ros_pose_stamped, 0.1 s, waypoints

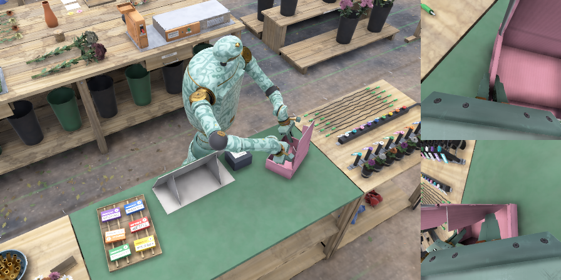R 588 -170 132, 41 46 -79, 10 -88 -46, 0. L 529 46 54, 49 -4 -87, -8 -100 -1, 9. Base. Camera 856 -1459 1632, -35 59 -73, 87 50 -1
right_pose: {position: {x: 0.5883, y: -0.1703, z: 0.1320}, orientation: {x: -0.945, y: 0.002, z: -0.217, w: 0.244}}
right_gripper: {position: 0.0000}
left_pose: {position: {x: 0.5289, y: 0.0462, z: 0.0543}, orientation: {x: 0.966, y: -0.040, z: 0.255, w: 0.008}}
left_gripper: {position: 0.0089}
base: {forward: 0.0000, left: 0.0000, turn_left: 0.000}

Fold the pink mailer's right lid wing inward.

right_pose: {position: {x: 0.5400, y: -0.1867, z: 0.1320}, orientation: {x: -0.953, y: 0.012, z: -0.233, w: 0.193}}
left_pose: {position: {x: 0.5287, y: 0.0450, z: 0.0546}, orientation: {x: 0.966, y: -0.046, z: 0.254, w: 0.013}}
left_gripper: {position: 0.0001}
base: {forward: 0.0001, left: 0.0000, turn_left: 0.000}
